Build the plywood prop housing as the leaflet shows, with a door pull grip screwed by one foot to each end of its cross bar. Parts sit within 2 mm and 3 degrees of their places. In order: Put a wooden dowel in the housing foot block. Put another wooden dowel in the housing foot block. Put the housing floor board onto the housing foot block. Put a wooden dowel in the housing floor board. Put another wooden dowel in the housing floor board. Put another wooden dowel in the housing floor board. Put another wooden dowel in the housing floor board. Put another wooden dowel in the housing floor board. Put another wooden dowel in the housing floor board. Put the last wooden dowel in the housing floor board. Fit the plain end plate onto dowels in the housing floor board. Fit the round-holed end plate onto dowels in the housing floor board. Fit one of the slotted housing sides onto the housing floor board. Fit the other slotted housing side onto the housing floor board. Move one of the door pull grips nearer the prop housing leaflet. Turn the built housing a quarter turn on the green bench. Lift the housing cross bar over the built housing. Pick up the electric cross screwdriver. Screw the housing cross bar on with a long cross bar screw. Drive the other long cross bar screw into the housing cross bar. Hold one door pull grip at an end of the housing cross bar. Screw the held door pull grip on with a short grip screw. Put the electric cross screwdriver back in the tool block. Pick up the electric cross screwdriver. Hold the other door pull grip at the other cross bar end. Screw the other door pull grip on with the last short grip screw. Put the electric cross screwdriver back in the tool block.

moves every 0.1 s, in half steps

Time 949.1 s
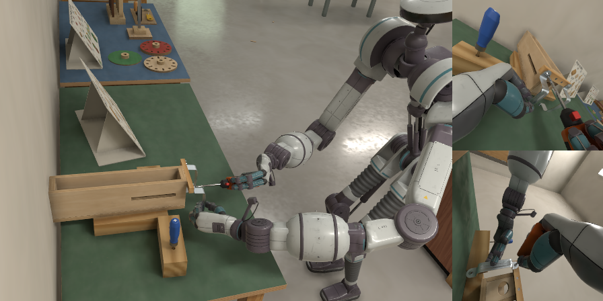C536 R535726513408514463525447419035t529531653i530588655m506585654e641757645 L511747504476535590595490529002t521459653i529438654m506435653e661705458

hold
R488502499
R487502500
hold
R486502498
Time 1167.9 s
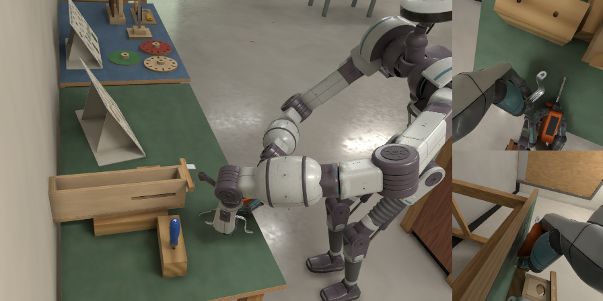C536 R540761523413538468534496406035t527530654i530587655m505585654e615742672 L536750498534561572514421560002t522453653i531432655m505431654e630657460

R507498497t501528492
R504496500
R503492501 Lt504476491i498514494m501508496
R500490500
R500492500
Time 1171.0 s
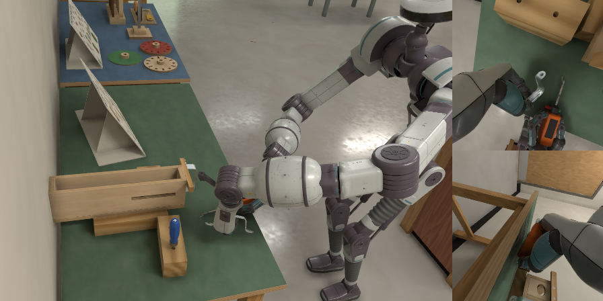C536 R543761524414540469533497406035t527530654i530587655m505585654e616742673 L536750498534561572514421560001t522453653i529431655m506431654e630657460

R503498496
R503498496t499528492m501494498
hold
hold
R501500502
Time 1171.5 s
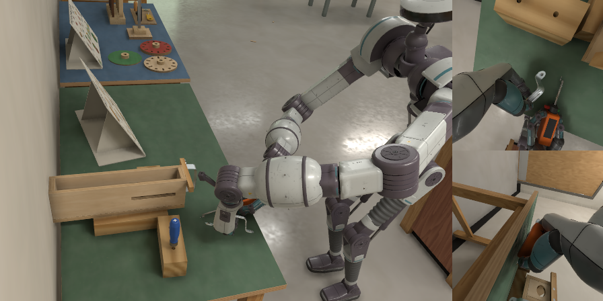C536 R543761523414540469533497406035t526530654i530587655m505585654e616742672 L536750498534561572514421560001t522453653i529431655m506431654e630657460

R504500505
R512498506
R518498505
R516498497
R509500491
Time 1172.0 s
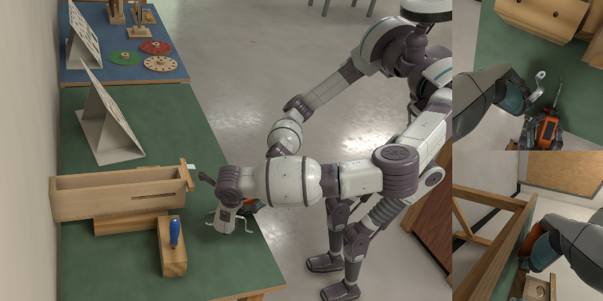C536 R546761524414540469533497406035t526530654i530587655m505585654e618743673 L536750498534561572514421560001t522453653i529431655m506431654e630657460

R505498491
R500500496 Lt503477491
hold
hold
hold
R497498499
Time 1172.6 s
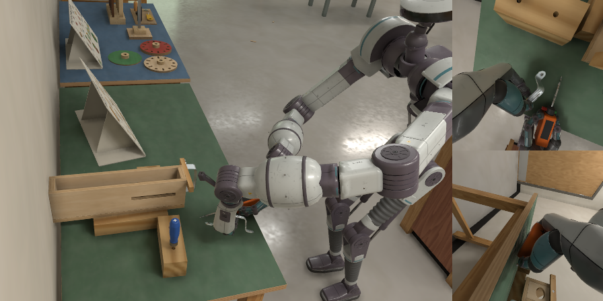C536 R546761523414540469533497406035t526530654i530587655m505585654e618743672 L536750498534561572514421560001t522453653i529431655m506431654e630657460

R495498498
R494498496
R495498498
R493496499
R490498498
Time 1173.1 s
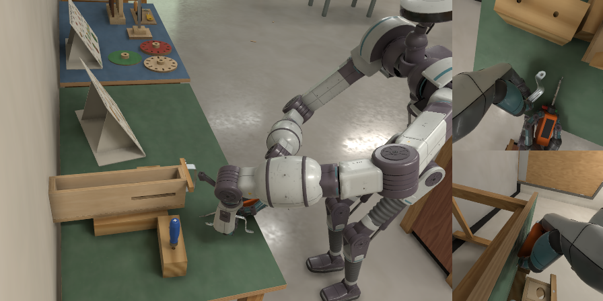C536 R545761522414540469533497406035t526530654i530587655m505585654e617743671 L536750498534561572514421560001t522453653i529431655m506431654e630657460

R489498496
R491498495
R489498496
R488498497
R485498496
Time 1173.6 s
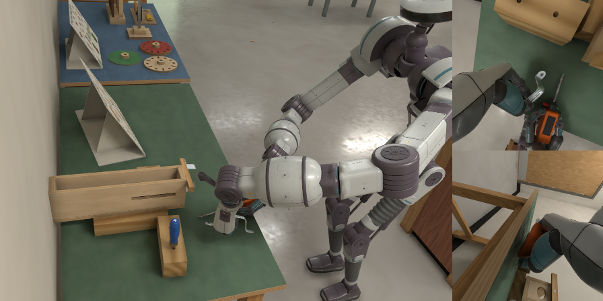C536 R542761521414540469533497406035t526530654i530587655m505585654e615742670 L536750498534561572514421560001t522453653i529431655m506431654e630657460

R485498496
R485498496
R485498496
R487498495t501528492
R487498495
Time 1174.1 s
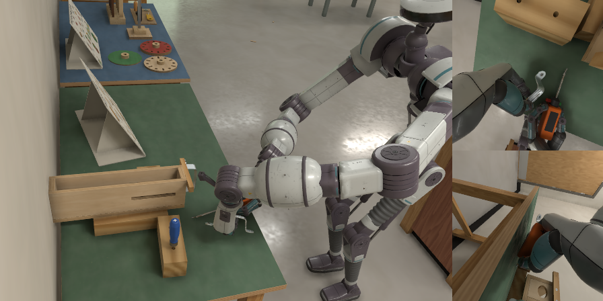C536 R538761520414540469533497406035t526530654i530587655m505585654e612740668 L536750498534561572514421560001t522453653i529431655m506431654e630657460

R489498496
R490498498
hold
hold
R502498499
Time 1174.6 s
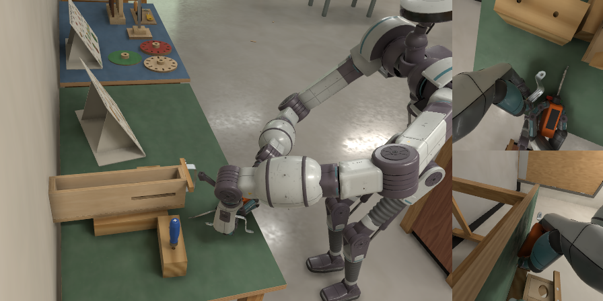C536 R535761519414540469533497406035t526530654i530587655m505585654e610739668 L536750498534561572514421560001t522453653i529431655m506431654e630657460

hold
hold
hold
R500498500 L499498498
R498498501 L496498495
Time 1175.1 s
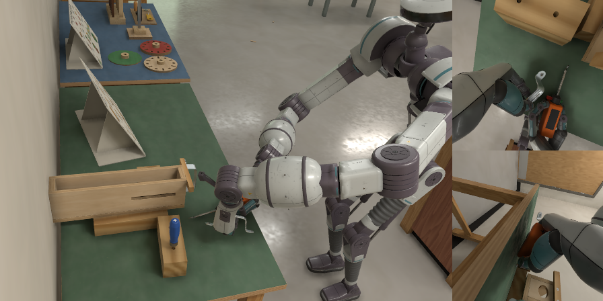C536 R536761519414540469533497406035t526530654i530587655m505585654e610739668 L536750498534561572514421560001t522453653i529431655m506431654e630657460

R497498499 L493498495
R496500500 L490498494
R495500498 L489498492
R495498498 L489498492
R492498497 L493500495
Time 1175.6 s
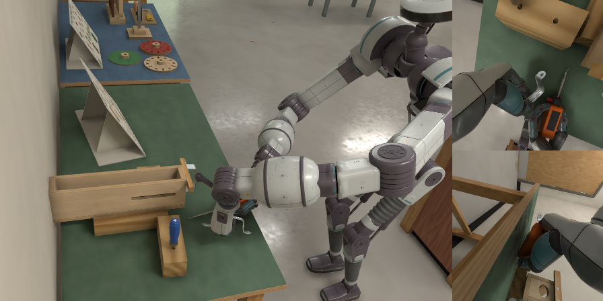C536 R534761519414540469533497406035t526530654i530587655m505585654e610738667 L534750496534561572514421560001t522453653i529431655m506431654e629657462

R490498498 L492498493
R490498498 L492498493
R490498498 L490498494
R489498496 L492500493
R489498496 L492498493
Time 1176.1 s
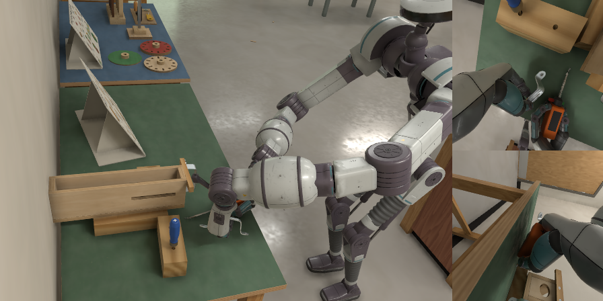C536 R531761518414540469533497406035t526530654i530587655m505585654e608737666 L531750494534561572514421560001t522453653i529431655m506431654e627658463

R489498496 L492498493
R488498499 L490498494
R488498499 L491498495
R490498498 L490498494
R489498496 L492498493
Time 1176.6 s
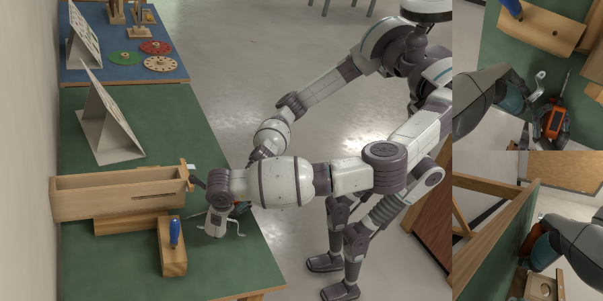C536 R529761517414540469533497406035t526530654i530587655m505585654e606736665 L529749492534561572514421560001t522453653i529431655m506431654e625659465

R488498497 L492498493t502477491
R488498497 L492498493
R490498498 L492498493
R490498498 L490500494
R490498498 L490498494
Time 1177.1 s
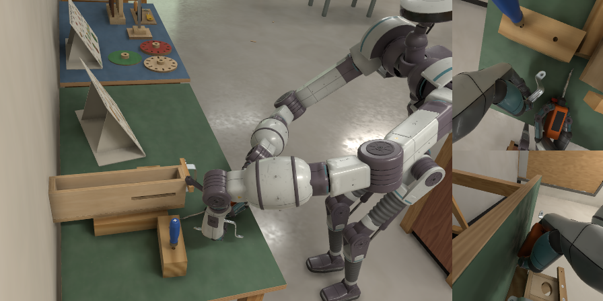C536 R525761517414540469533497406035t526530654i530587655m505585654e604734663 L527749490534561572514421560001t522453653i529431655m506431654e623659467

R489498496 L494498496
R489500496
R489498496
R489498496
R489498496 L500500500
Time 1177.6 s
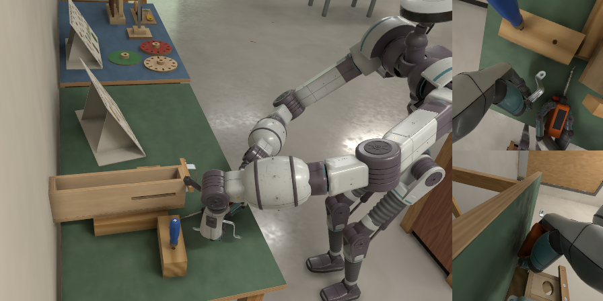C536 R523761516414540469533497406035t526530654i530587655m505585654e602732662 L526749489534561572514421560001t522453653i529431655m506431654e622660468

R490500498
R490498498 L500500500
R489496496
R489496496
R490498498
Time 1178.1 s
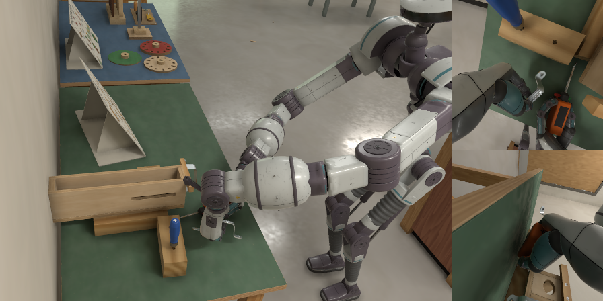C536 R520761515414540469533497406035t526530654i530587655m505585654e600731661 L526749489534561572514421560001t522453653i529431655m506431654e622660468

R493500499
R497498499
R500498500
hold
hold
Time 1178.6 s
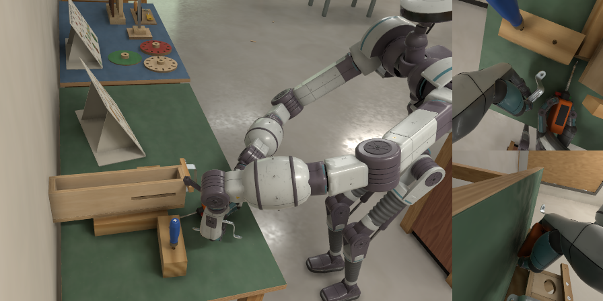C536 R518761514414540469533497406035t526530654i530587655m505585654e599730660 L526749489534561572514421560001t522453653i529431655m506431654e622660468

R498498501
R496498500
R493498499
R494498496
R495498498 Lm501509495
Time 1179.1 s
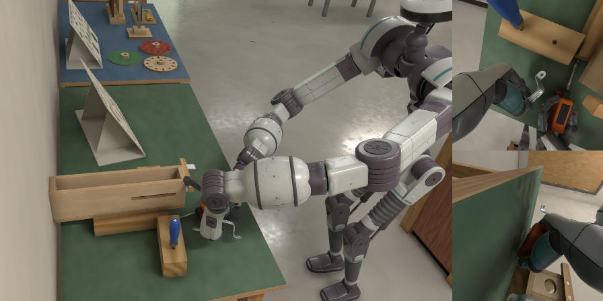C536 R517761514414540469533497406035t526530654i530587655m505585654e599729660 L526749489534561572514421560001t522453653i529431655m506431654e622660468

R497498499
R496500500
R494500501
R494500501
R491502500
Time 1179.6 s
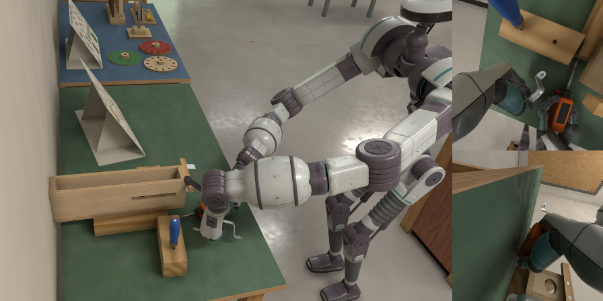C536 R517761514414539468533497406035t526530654i530587655m506585654e598729659 L526749489534561572515421560001t522453653i529431655m506431654e622660468

hold
R490502498
R491502500
hold
hold
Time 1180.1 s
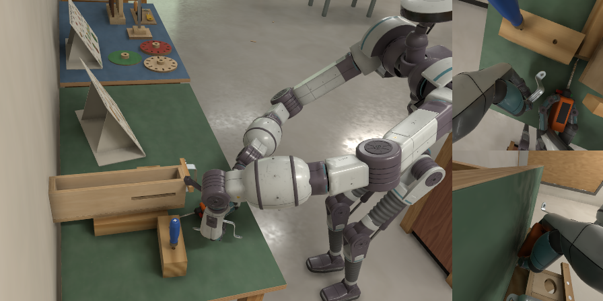C536 R517761514414539468533497406035t526530654i530587655m506585654e598729659 L526749490534561572515421560001t522453653i529431655m506431654e622660468

hold
hold
hold
R494502501
R496502502
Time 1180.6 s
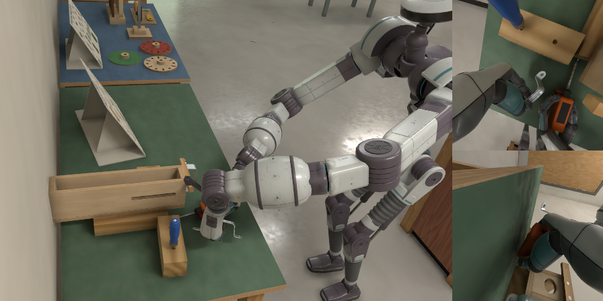C536 R517761514414539468533497406035t526530654i530587655m506585654e598729659 L526749489534561572515421560001t522453653i529431655m506431654e622660468

R498502501
R500500500
hold
R500500500
hold
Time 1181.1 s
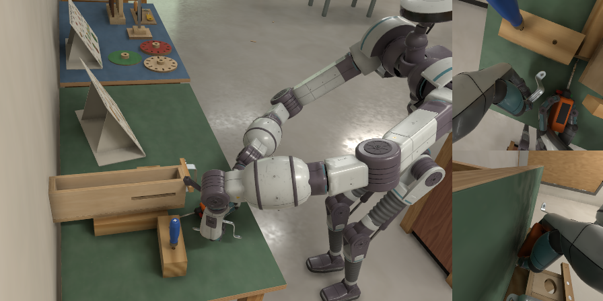C536 R517761514414539468533497406035t526530654i530587655m505585654e598729659 L526749489534561572514421560001t522453653i529431655m506431654e622660468

hold
R501498502
R504498503
R505498502
R505496502
R508492503
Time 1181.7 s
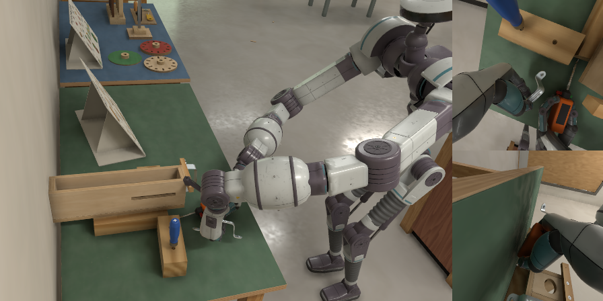C536 R517761514414540469533497406035t526530654i530587655m506585654e599729660 L526749489534561572514421560001t522453653i529431655m506431654e622660468

R512492503
R515494504
R517494503
R518496505
R518496505
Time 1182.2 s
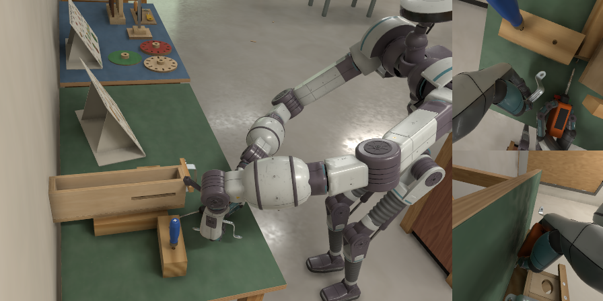C536 R521759515414540469533497406035t526530654i530587655m506585654e600731662 L526749489534561572514421560001t522453653i529431655m506431654e622660468

R511496504
hold
hold
R502498499
R501500493500502500500
R499502489500506500500
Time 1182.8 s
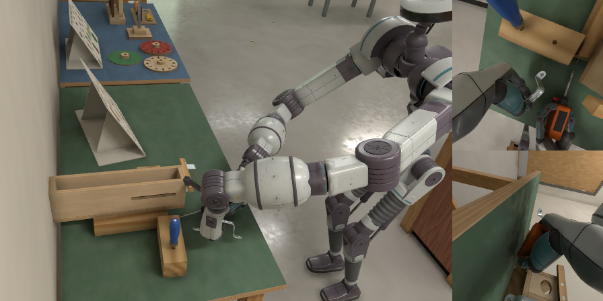C536 R522759516414540469533497406035t526530654i530587655m506585654e602732662 L526749489534561572514421560001t522453653i529431655m506431654e622660468

R500504487498508501500
R499504489498508501500
R499502489500508500500
R498502487500508500500
R498504487499508503500
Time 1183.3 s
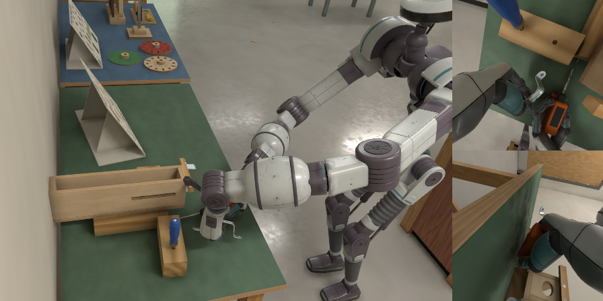C536 R522760513412539474527497404035t526530654i530587655m506585654e607737655 L526749489534561572514421560001t522453653i529431655m506431654e622660468

R499504489499508503500
R498504492501508502500
R497502490501506502500
R497504493500504500500
R496504497
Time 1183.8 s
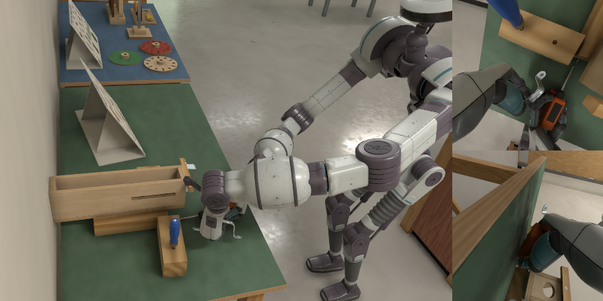C536 R521762510410538480521497402035t526530654i530587655m506585654e612741649 L526749489534561572514421560001t522453653i529431655m506431654e622660468

R497500499
hold
R500498500500500500500t502528492
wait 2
R498498501
R496498502
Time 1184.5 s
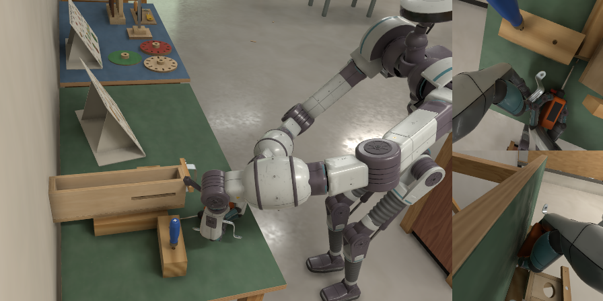C536 R520762510409537480520497402035t527530654i530587655m506585654e612741648 L526749489534561572514421560001t522453653i529431655m506431654e622660468

R494498501 Lm500508496
R496496500
R497496499
hold
hold
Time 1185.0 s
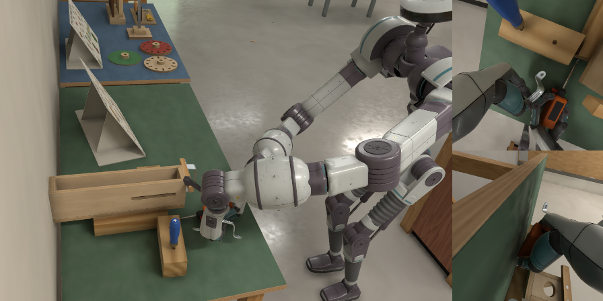C536 R519761510409537480520497402035t527530654i530587655m506585654e612740648 L526749489534561572514421560001t522453653i529431655m505431654e622660468

hold
R498498501
R497496499
R496496500
R497498499
R496500500
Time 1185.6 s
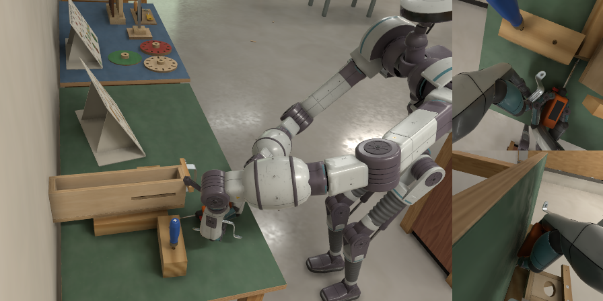C536 R518761510409537480520497402035t527530654i530587655m506585654e611740648 L526749489534561572514421560001t522453653i529431655m505431654e622660468

hold
R496500500
R493500499
R491500500
R491502500
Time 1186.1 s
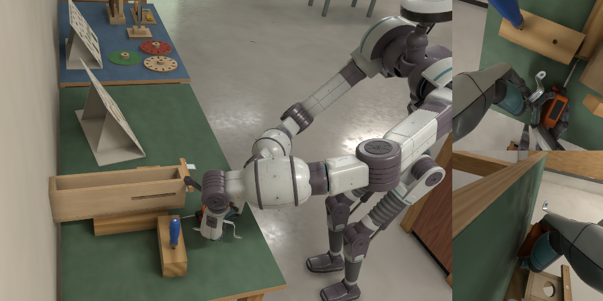C536 R518761510409537480520497402035t527530654i530587655m506585654e611740647 L526749489534561572515421560001t522453653i529431655m505431654e622660468

R489502501
R487502500
hold
R485504501
hold
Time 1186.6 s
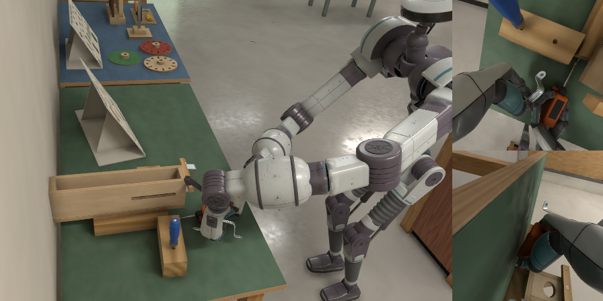C536 R518761509409537480520496402035t528530654i530587655m506585654e611740647 L526749489534561572515421560001t522453653i529431655m505431654e622660468

Rt500528492m500495499
hold
hold
hold
R486504502
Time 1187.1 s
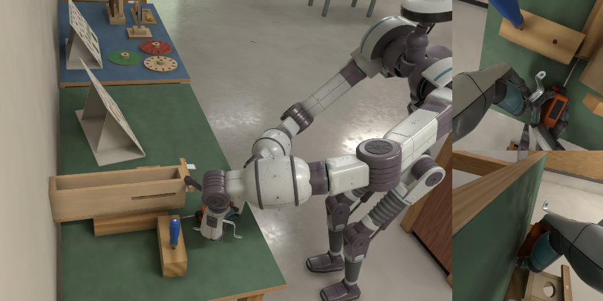C536 R518761509409537480520496402035t528530654i530587655m505585654e611740647 L526749490534561572515421560001t522453653i529431655m505431654e622660468

R487504502
R490504503
R492502502
R494502501
R495502503
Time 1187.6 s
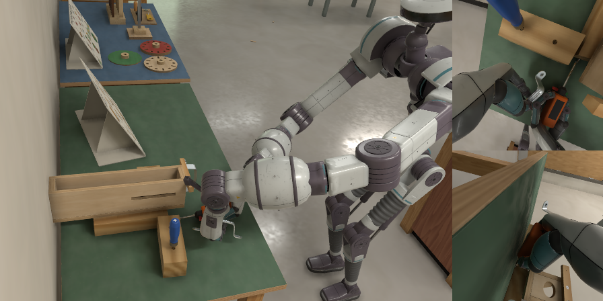C536 R518761509409537479521496402035t527530654i530587655m505585654e610740648 L526749489534561572515421560001t522453653i529431655m505431654e622660468

hold
hold
hold
hold
hold
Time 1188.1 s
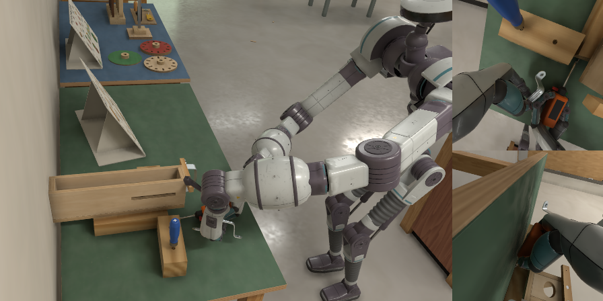C536 R518761509409537479521496402035t527530654i530587655m505586654e610740648 L526749489534561572515421560001t522453653i529431655m505431654e622660468

hold
hold
hold
hold
hold
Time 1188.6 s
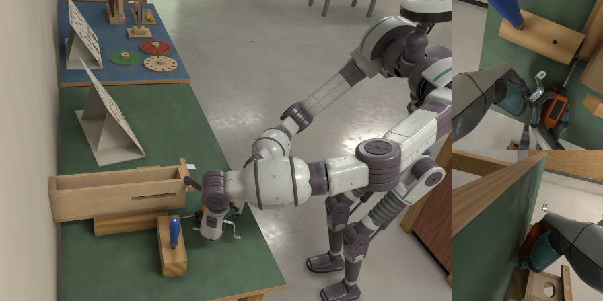C536 R518761509409537479521496402035t527530654i530587655m505585654e610740648 L526749489534561572515421560001t522453653i529431655m505431654e622660468

hold
hold
hold
hold
hold
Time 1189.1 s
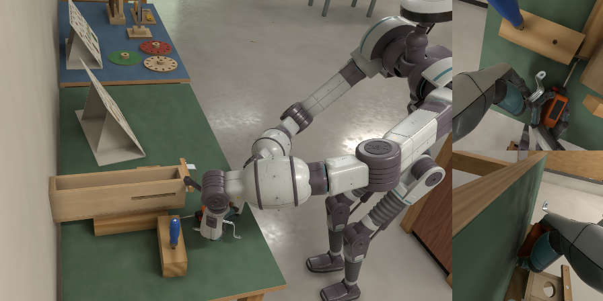C536 R518761509409537479521496402035t527530654i530587655m505585654e610740648 L526749489534561572515421560001t522453653i529431655m505431654e622660468

R497502504
R499502503
R500502504
R502500504
R502500504
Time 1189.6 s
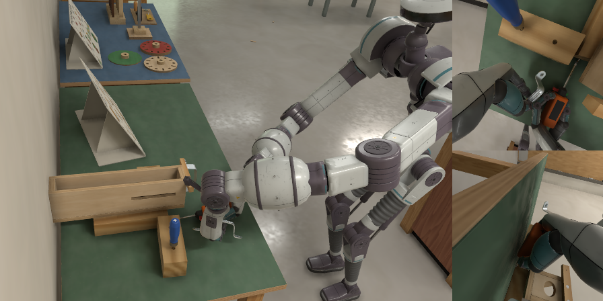C536 R518761510409537479521497402035t527530654i530587655m505585654e611740648 L526749489534561572514421560001t522453653i529431655m505431654e622660468

R505498502
R507498501
R509498500t500527492m500494498
R507498501
hold
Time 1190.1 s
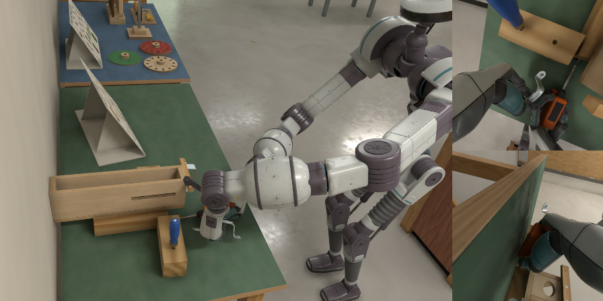C536 R519761510409537480520497402035t527530654i530587655m505585654e612741649 L526749489534561572514421560001t522453653i529431655m505431654e622660468

R503498501
hold
hold
R502498495
R502498490
R500498487
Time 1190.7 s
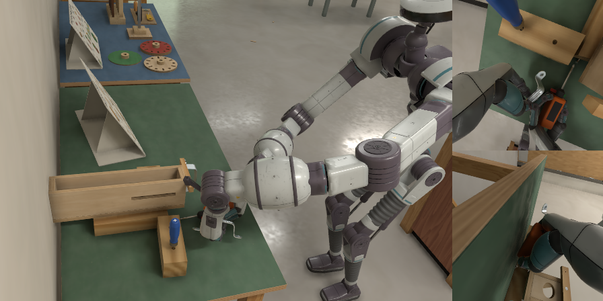C536 R520761509409537480520497402035t527530654i530587655m505585654e612741648 L526749489534561572514421560001t522453653i529431655m505431654e622660468

R497500488
R491498491
R488498494
R490498498
R494498501
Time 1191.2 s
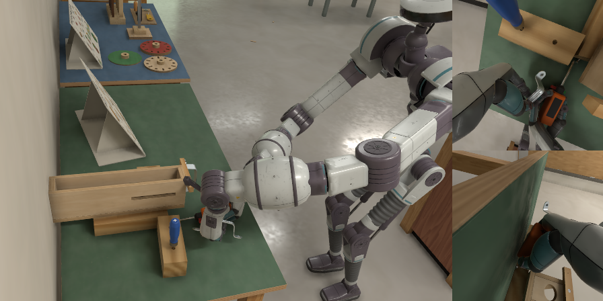C536 R517762507409537480520497402035t527530654i530587655m505585654e611740645 L526749489534561572514421560001t522453653i529431655m505431654e622660468

hold
hold
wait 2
R501498502
R500498504
R500498504
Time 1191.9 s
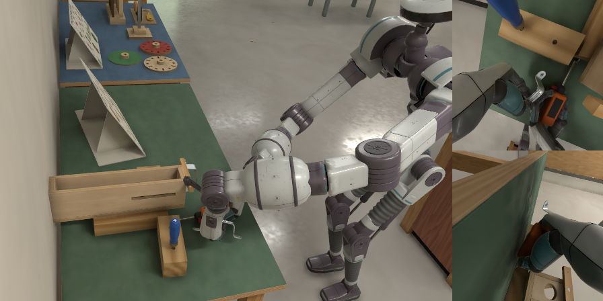C536 R517761508409537480520497402035t527530654i530587655m505585654e610739646 L526749489534561572514421560001t522453653i529431655m505431654e622660468

R500498504
R498498505
R498498505t499527492
R498498505
R501498506
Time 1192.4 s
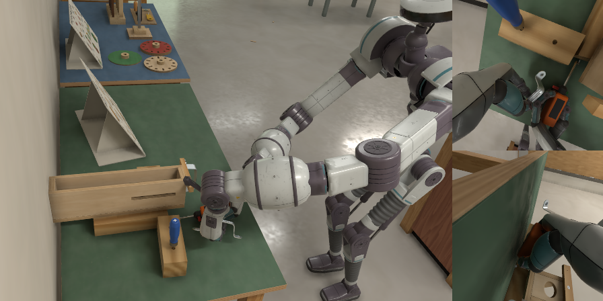C536 R517761509409537480520497402035t526530653i530587655m505585654e610739647 L526749489534561572514421560001t522453653i529431655m505431654e622660468

R501500506
R500500504
R499498503
hold
hold
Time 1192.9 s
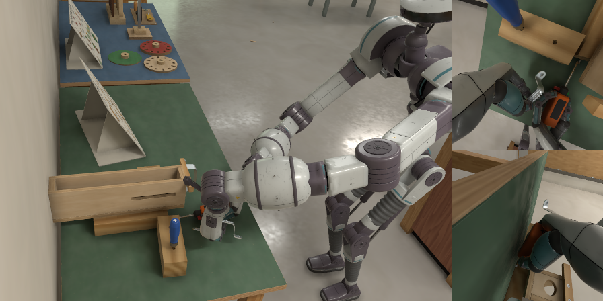C536 R516761510409537480520497402035t526530653i530587655m505585654e610739648 L526749489534561572514421560001t522453653i529431655m505431654e622660468

hold
hold
hold
hold
hold
